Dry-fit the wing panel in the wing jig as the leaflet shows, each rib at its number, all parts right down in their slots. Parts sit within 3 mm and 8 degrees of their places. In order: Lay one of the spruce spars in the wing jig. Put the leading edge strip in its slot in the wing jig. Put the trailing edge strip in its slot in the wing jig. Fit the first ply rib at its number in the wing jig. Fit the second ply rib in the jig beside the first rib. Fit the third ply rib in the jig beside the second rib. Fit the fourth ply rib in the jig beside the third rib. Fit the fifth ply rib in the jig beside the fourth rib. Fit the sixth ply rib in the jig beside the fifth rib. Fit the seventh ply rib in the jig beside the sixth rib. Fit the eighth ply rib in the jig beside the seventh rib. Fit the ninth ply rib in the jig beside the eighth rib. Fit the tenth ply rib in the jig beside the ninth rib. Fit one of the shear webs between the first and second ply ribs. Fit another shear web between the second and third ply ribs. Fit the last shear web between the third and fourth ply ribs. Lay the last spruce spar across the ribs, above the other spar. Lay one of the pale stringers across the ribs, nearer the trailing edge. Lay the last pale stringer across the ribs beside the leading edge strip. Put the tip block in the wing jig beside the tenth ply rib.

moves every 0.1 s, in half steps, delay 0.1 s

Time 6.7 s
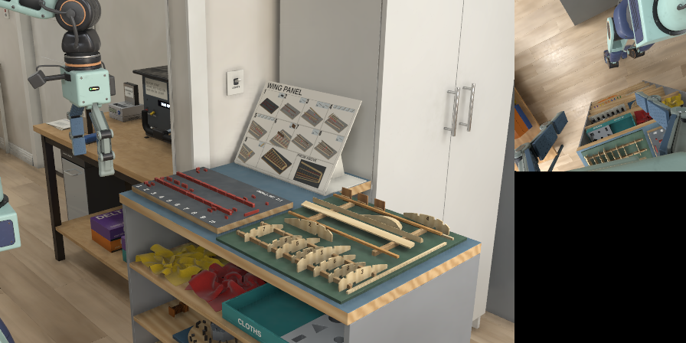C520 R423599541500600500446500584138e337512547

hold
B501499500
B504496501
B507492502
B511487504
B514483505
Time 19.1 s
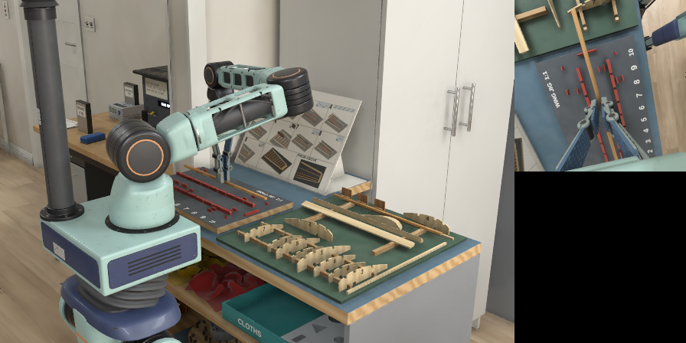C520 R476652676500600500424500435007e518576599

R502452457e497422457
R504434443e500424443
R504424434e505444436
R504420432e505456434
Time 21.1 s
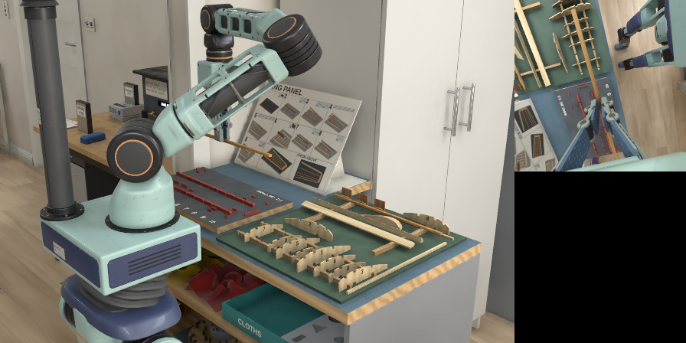C520 R478611644500600501425501434007e516545564

R499464488e469456477
R497460488499498502500e461450476
R494460489e454446475
R490458489498498499500e445444475
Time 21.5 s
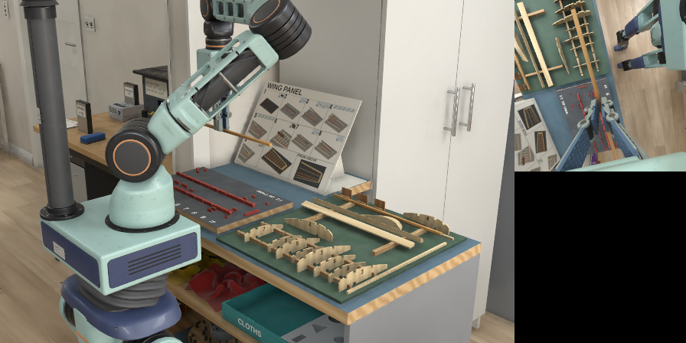C520 R477602641500600500426500433007e507535558

R485458489e438442476
R482462492500498500500e431442478
R480466495e423442481
R476472500499498502500e416446486
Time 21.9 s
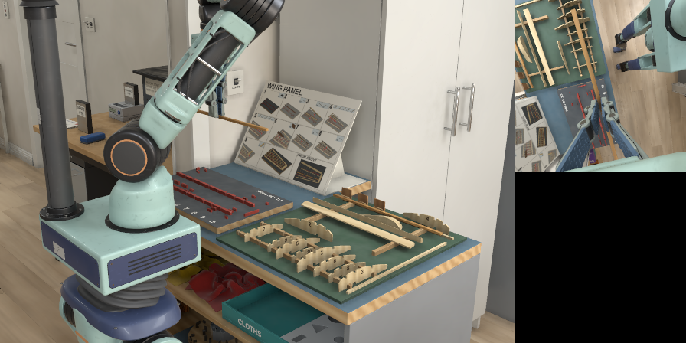C520 R474594639500600500427500432007e492522553

R472478503500496500500e408450494
R473484506500496500500e406454499
R474490510e405460507
R476498515500498500500e399466516
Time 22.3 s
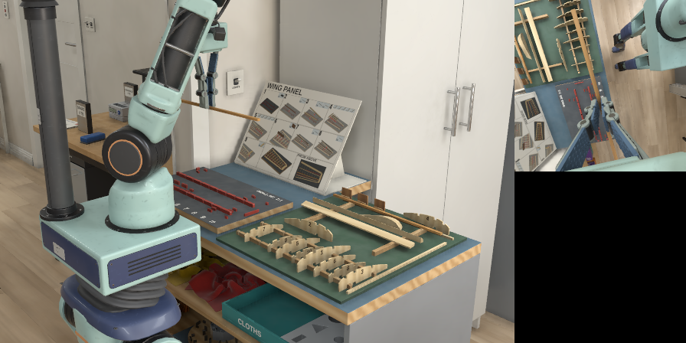C520 R468590640500600500428500430007e471511553

R477506518e398474522
R478512521e401480530
R479518523e414488536
R481524527500498500500e430496539
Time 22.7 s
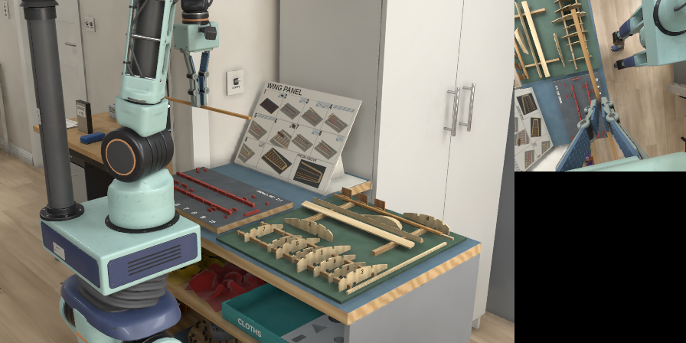C520 R462592645500600500429500430007e450507560

R484532530
R490542533
R492552536502502501500e461506553
R499562537e473510556
